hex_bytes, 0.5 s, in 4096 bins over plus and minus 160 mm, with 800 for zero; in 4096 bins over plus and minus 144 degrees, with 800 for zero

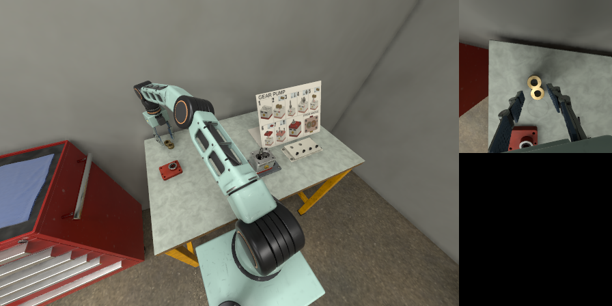R -353 603 615, 0 100 0, 70 0 72, 58. Base. Camera 662, 0 76 65, 100 0 0

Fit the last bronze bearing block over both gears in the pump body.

81781D9317FB8057F8947800800800
